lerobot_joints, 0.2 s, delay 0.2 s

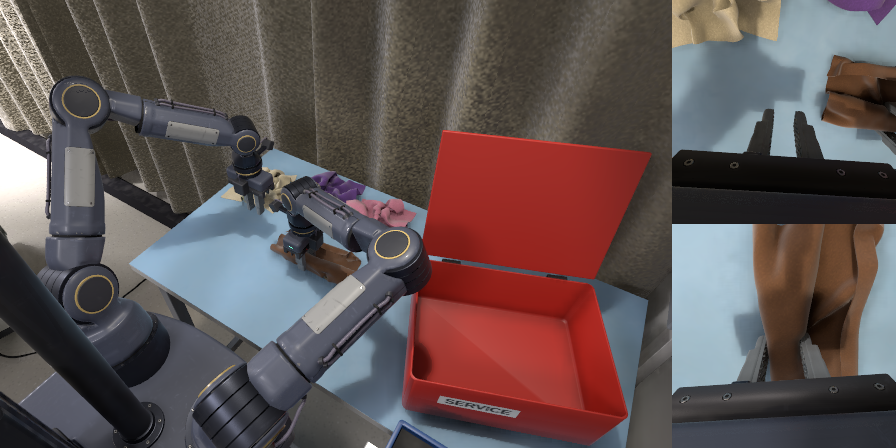R joints 10 69 56 90 -73 77 -21, 478 -11 18, 0 -1 -100, 100 1 0, 33. L joints 9 38 26 92 -40 64 35, 500 165 97, 0 0 -100, 1 -100 0, 22. Torso joints 515. Base. Camera -66 -451 868, 59 38 -72, 54 -84 0
{"right_j1.pos": 9.9, "right_j2.pos": 68.8, "right_j3.pos": 55.9, "right_j4.pos": 90.4, "right_j5.pos": -73.5, "right_j6.pos": 77.3, "right_j7.pos": -20.8, "right_grip.pos": 30, "left_j1.pos": 8.7, "left_j2.pos": 37.8, "left_j3.pos": 25.9, "left_j4.pos": 92.1, "left_j5.pos": -39.9, "left_j6.pos": 64.3, "left_j7.pos": 34.9, "left_grip.pos": 20, "t1.pos": 515.2, "forward.pos": 0.0, "left.pos": 0.0, "turn_left.pos": 0.0}

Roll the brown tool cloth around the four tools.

{"right_j1.pos": 9.9, "right_j2.pos": 68.8, "right_j3.pos": 55.9, "right_j4.pos": 90.3, "right_j5.pos": -73.3, "right_j6.pos": 77.4, "right_j7.pos": -20.9, "right_grip.pos": 26, "left_j1.pos": 8.7, "left_j2.pos": 37.8, "left_j3.pos": 26.0, "left_j4.pos": 92.1, "left_j5.pos": -39.9, "left_j6.pos": 64.4, "left_j7.pos": 34.9, "left_grip.pos": 20, "t1.pos": 515.2, "forward.pos": 0.1, "left.pos": 0.0, "turn_left.pos": 0.0}
